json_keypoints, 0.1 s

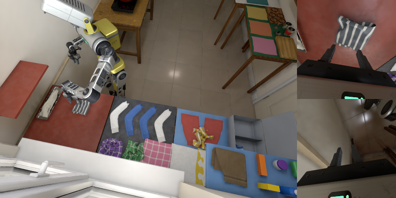R 223 -346 757, 18 0 -98, -49 87 -9, 29. L 435 158 882, 22 10 -97, -64 76 -6, 66. Base. Camera 296 912 1980, -29 -33 -90, -77 64 2
{"right": {"points": [201.7, -345.9, 875.3, 234.9, -366.9, 759.3, 210.6, -324.3, 755.1]}, "left": {"points": [408.8, 145.6, 998.1, 407.3, 190.6, 878.9, 462.2, 125.2, 884.2]}, "base": [0.0, 0.0, 0.000]}

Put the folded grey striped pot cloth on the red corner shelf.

{"right": {"points": [201.7, -346.0, 875.3, 234.9, -366.9, 759.2, 210.6, -324.4, 755.0]}, "left": {"points": [424.9, 148.7, 992.0, 411.1, 189.5, 871.6, 476.8, 130.4, 876.5]}}
